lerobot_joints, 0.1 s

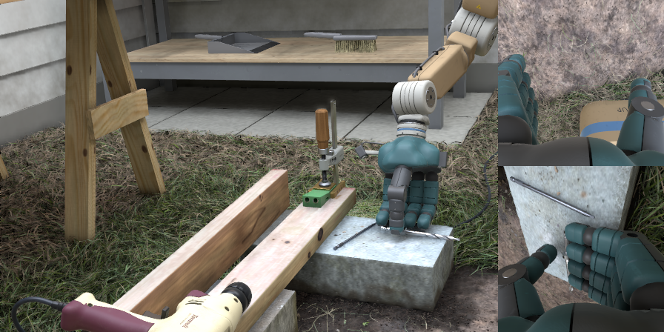R joints 9 23 97 28 -52 165, 506 -319 105, 44 14 -89, -85 -26 -46, 17, tips 0 -53 180, 43 -10 166, 14 -10 166, -14 -10 166, -43 -10 166. L joints 22 10 119 9 -112 101, 454 242 234, 0 0 -100, 0 -100 0, 156, tips 0 97 180, 43 -93 183, 14 -93 183, -14 -93 183, -43 -93 183. Torso joints 25. Camera 1708 394 694, -69 -65 -31, -67 74 -8
{"right_j1.pos": 9.1, "right_j2.pos": 22.5, "right_j3.pos": 97.0, "right_j4.pos": 28.1, "right_j5.pos": -51.7, "right_j6.pos": 165.3, "right_grip.pos": 11, "right_thumb_x.pos": 0.0, "right_thumb_y.pos": -53.1, "right_thumb_z.pos": 180.2, "right_index_x.pos": 42.7, "right_index_y.pos": -10.3, "right_index_z.pos": 166.4, "right_middle_x.pos": 14.2, "right_middle_y.pos": -10.3, "right_middle_z.pos": 166.4, "right_ring_x.pos": -14.2, "right_ring_y.pos": -10.3, "right_ring_z.pos": 166.4, "right_little_x.pos": -42.7, "right_little_y.pos": -10.3, "right_little_z.pos": 166.4, "left_j1.pos": 21.5, "left_j2.pos": 10.4, "left_j3.pos": 118.5, "left_j4.pos": 9.2, "left_j5.pos": -112.2, "left_j6.pos": 100.7, "left_grip.pos": 100, "left_thumb_x.pos": 0.0, "left_thumb_y.pos": 96.6, "left_thumb_z.pos": 180.2, "left_index_x.pos": 42.7, "left_index_y.pos": -93.4, "left_index_z.pos": 183.4, "left_middle_x.pos": 14.2, "left_middle_y.pos": -93.4, "left_middle_z.pos": 183.4, "left_ring_x.pos": -14.2, "left_ring_y.pos": -93.4, "left_ring_z.pos": 183.4, "left_little_x.pos": -42.7, "left_little_y.pos": -93.4, "left_little_z.pos": 183.4, "t1.pos": 25.0}

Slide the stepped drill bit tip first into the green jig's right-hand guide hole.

{"right_j1.pos": 9.1, "right_j2.pos": 22.5, "right_j3.pos": 96.9, "right_j4.pos": 28.0, "right_j5.pos": -51.8, "right_j6.pos": 165.3, "right_grip.pos": 11, "right_thumb_x.pos": 0.0, "right_thumb_y.pos": -53.7, "right_thumb_z.pos": 180.2, "right_index_x.pos": 42.7, "right_index_y.pos": -10.4, "right_index_z.pos": 166.4, "right_middle_x.pos": 14.2, "right_middle_y.pos": -10.4, "right_middle_z.pos": 166.4, "right_ring_x.pos": -14.2, "right_ring_y.pos": -10.4, "right_ring_z.pos": 166.4, "right_little_x.pos": -42.7, "right_little_y.pos": -10.4, "right_little_z.pos": 166.4, "left_j1.pos": 21.5, "left_j2.pos": 10.4, "left_j3.pos": 118.5, "left_j4.pos": 9.2, "left_j5.pos": -112.2, "left_j6.pos": 100.7, "left_grip.pos": 100, "left_thumb_x.pos": 0.0, "left_thumb_y.pos": 96.6, "left_thumb_z.pos": 180.2, "left_index_x.pos": 42.7, "left_index_y.pos": -93.4, "left_index_z.pos": 183.4, "left_middle_x.pos": 14.2, "left_middle_y.pos": -93.4, "left_middle_z.pos": 183.4, "left_ring_x.pos": -14.2, "left_ring_y.pos": -93.4, "left_ring_z.pos": 183.4, "left_little_x.pos": -42.7, "left_little_y.pos": -93.4, "left_little_z.pos": 183.4, "t1.pos": 25.0}
